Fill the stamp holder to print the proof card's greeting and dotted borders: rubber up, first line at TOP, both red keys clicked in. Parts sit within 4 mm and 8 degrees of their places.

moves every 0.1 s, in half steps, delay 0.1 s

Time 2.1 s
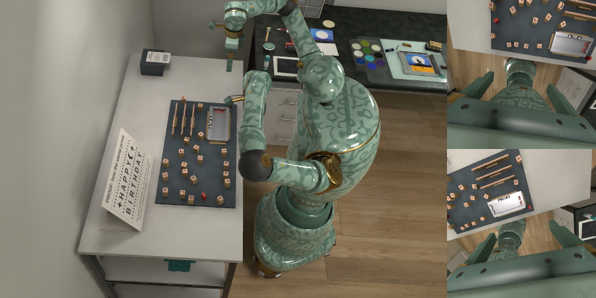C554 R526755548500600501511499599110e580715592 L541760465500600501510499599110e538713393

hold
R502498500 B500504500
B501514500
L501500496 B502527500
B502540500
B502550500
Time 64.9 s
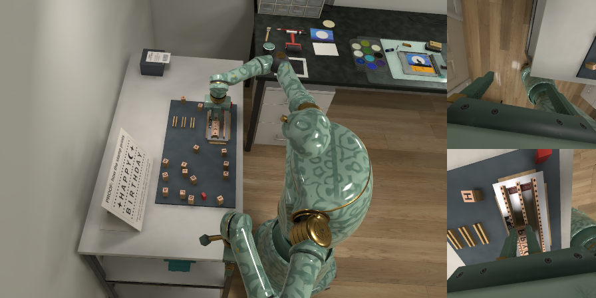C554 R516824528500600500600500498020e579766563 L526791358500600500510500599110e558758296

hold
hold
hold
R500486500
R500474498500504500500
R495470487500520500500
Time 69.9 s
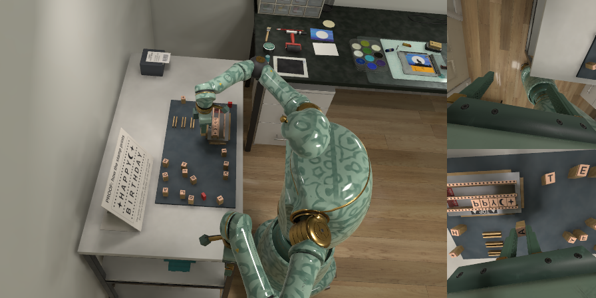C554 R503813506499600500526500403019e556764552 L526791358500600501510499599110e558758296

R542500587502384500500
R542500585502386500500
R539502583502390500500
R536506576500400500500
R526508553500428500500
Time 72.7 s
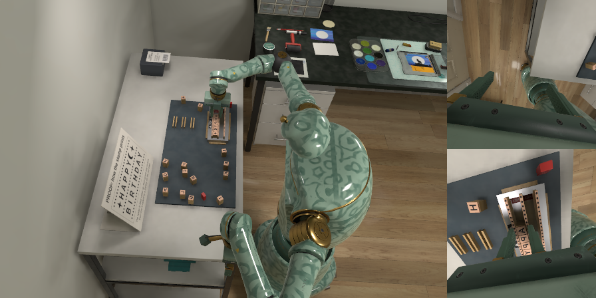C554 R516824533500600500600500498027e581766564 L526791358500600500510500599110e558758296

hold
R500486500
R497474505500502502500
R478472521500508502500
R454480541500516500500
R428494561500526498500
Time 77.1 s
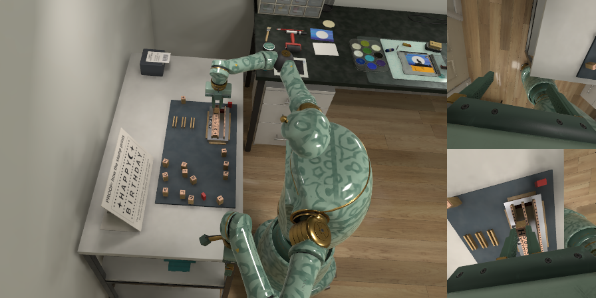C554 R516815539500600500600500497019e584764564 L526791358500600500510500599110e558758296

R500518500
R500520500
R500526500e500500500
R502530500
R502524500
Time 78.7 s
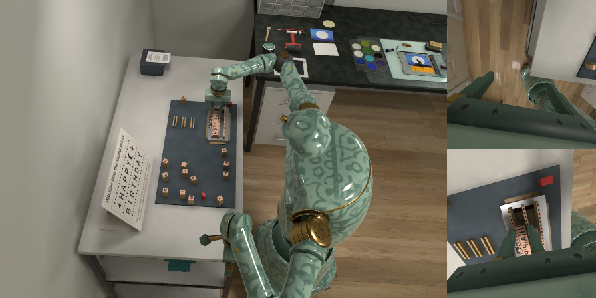C554 R516824538500600500600500497027e584766564 L526791358500600500510500599110e558758296

R497474503
R478470511500496500500
R458478524500492500500
R429488541500490500500
R409494553500486500500
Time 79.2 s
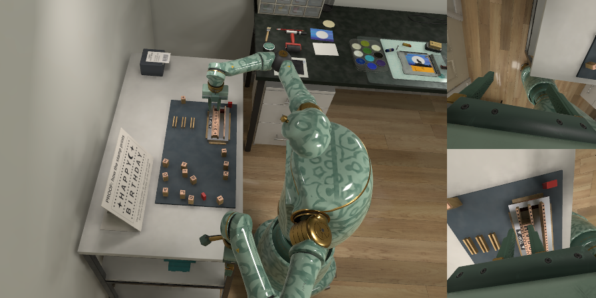C554 R511819541500600500600500500027e580764563 L526791358500600500510500599110e558758296

R399498560500484502500
R397500560500484502500
R402504557500486502500
R409510551502486502500
R433514540503490503500
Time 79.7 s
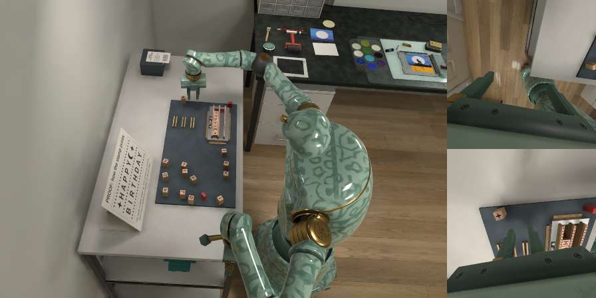C554 R486819556501600499599499513027e558762553 L526791358500600500510500599110e558758296

R462514523503494503500
R484508512
hold
hold
R500500502
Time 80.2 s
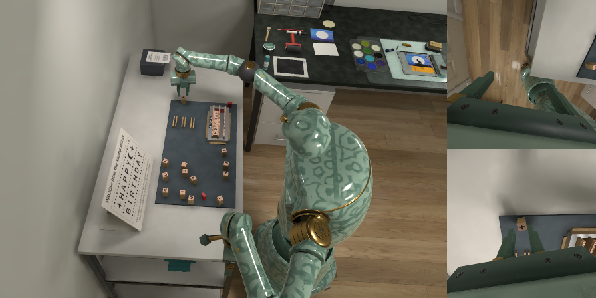C554 R476822561500600500598500518027e547764544 L526791358500600500510500599110e558758296

hold
hold
R502508500
R504516499500498500500
R502520500
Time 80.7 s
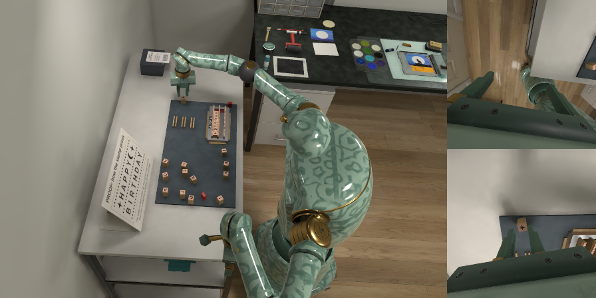C554 R476822562500600500598500518027e547764544 L526791358500600500510500599110e558758296

R502518500
R502514500
R500508502
hold
R500500500
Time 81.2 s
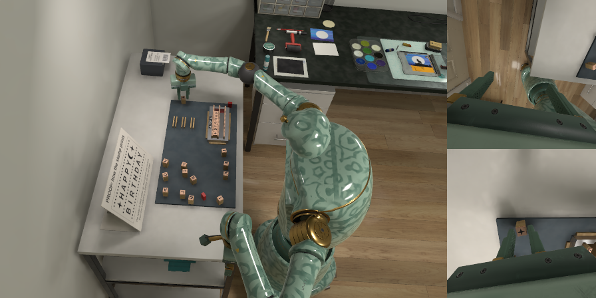C554 R477827562500600500598500519027e547766544 L526791358500600500510500599110e558758296

hold
R502498500500500500473
hold
hold
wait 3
R502476500
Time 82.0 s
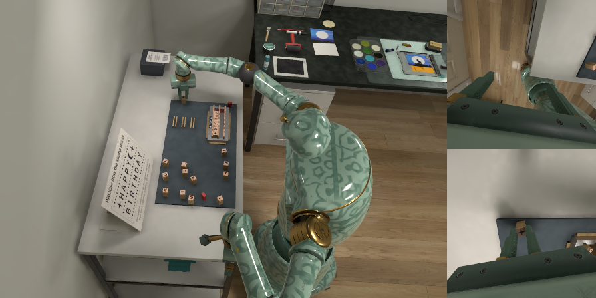C554 R477827562500600500598500519019e547766544 L526791358500600500510500599110e558758296

R502452500
R505434497
R515434493500502500500
R543454482500506500500
R577482468500512498500
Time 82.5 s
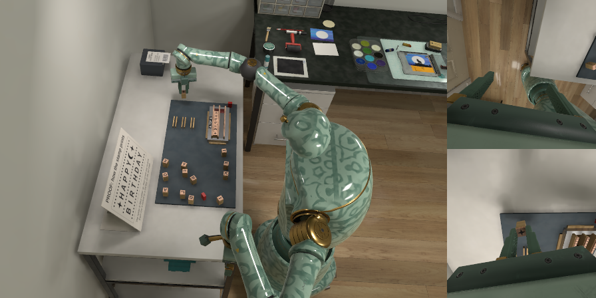C554 R478815561499600500598501518019e549760546 L526791358500600500510500599110e558758296

R608498453500516498500
R625500445498520498500
R627504443498520498500
R615508447497518497500
R584510463497512497500
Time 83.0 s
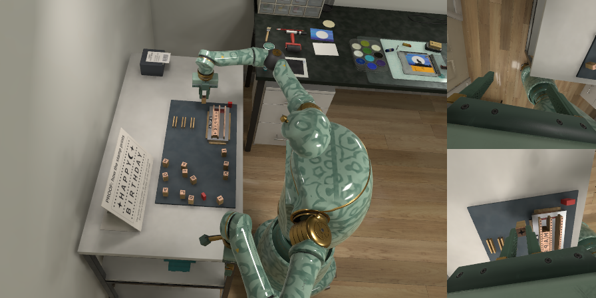C554 R504813549498600501600502504019e576761562 L526791358500600501510499599110e558758296

R549508479
R521504491500504498500
R507502496500502498500
hold
hold
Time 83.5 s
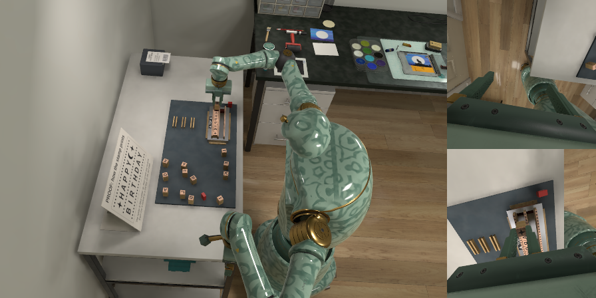C554 R516815544500600500600500498019e586764564 L526791358500600500510500599110e558758296

R500504500
R500510500
R500516500
R502522500
R502528500
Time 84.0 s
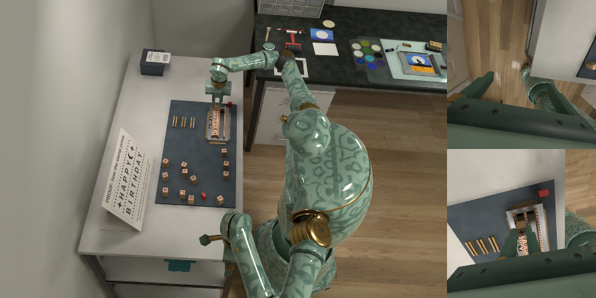C554 R516817544500600500600500498019e585764564 L526791358500600500510500599110e558758296

R500530498
R500524498
R500516498
R502508500
hold
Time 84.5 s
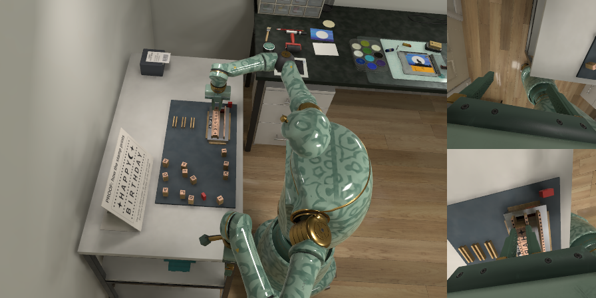C554 R516824543500600500600500498019e585766564 L526791358500600500510500599110e558758296

hold
hold
R500498500500500500510
R500498500500500500508
hold
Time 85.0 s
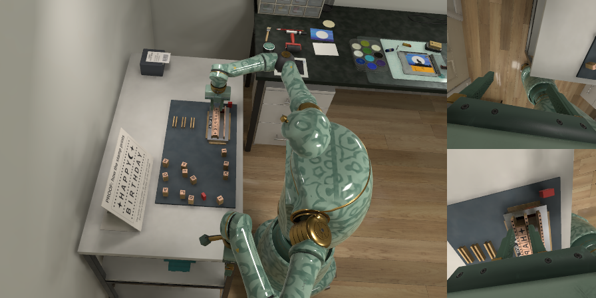C554 R516824543500600500600500498029e585766565 L526791358500600500510500599110e558758296

R502500500
hold
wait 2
R500486500
R499474494
R490472474500504500500
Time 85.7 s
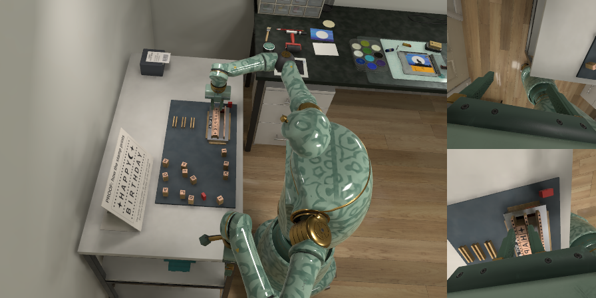C554 R516822543500600500600500498027e585766565 L526791358500600500510500599110e558758296

R477478446500506500500
R462488412500510500500e434482480
R452496386500514500500e413480468
R446498371500514500500
R445498367500514500500
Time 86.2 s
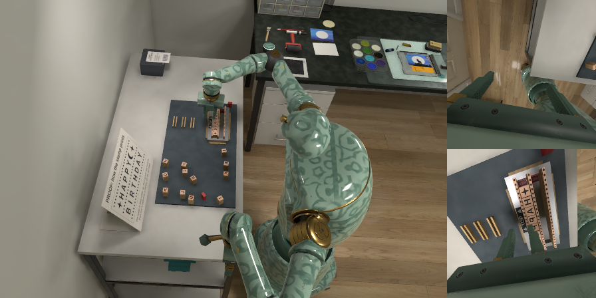C554 R507819523500600500599500490027e572762560 L526791358500600500510500599110e558758296

R445498367498516500500
R445498367498516500500
R443500365498516500500
R443500367498514502500
R447506373498514502500
